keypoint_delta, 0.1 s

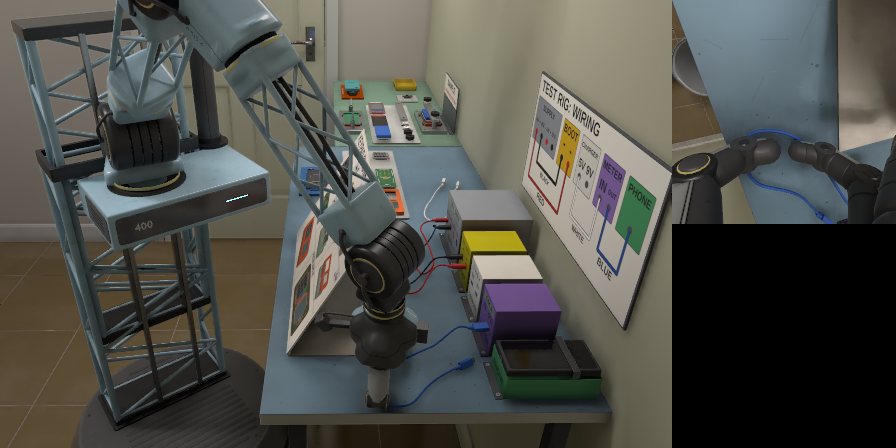R 80 676 681, 5 98 18, 20 -18 96, 7, tips 0 -16 158, 30 124 158, 0 15 160, -30 123 158. Base. Camera 683, 0 49 87, 100 -1 0

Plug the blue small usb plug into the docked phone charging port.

R480503491500500499503497507t500496502i500501499m500500500r500501499 B500500500
